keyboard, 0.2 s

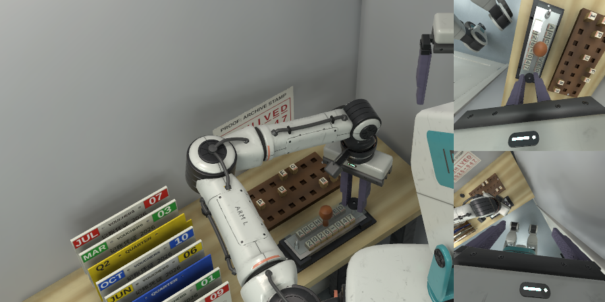R 322 961 902, 0 100 0, 100 0 -10, 128. L 158 1312 942, 0 100 0, -85 0 53, 24. Camera 2149, -7 76 64, 100 9 0

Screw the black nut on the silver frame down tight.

L> e11 z10
